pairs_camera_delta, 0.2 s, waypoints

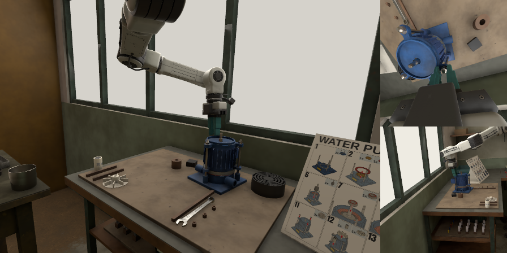R 99 24 874, 0 100 3, -62 -2 79, 18. Base. Camera 378, 4 -98 -20

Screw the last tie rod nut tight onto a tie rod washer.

position x=+0 y=-1 z=+0 rotation rx=+0.2 ry=-23.4 rz=-0.4 | base forward=+0 left=+0 turn_left=+0.0
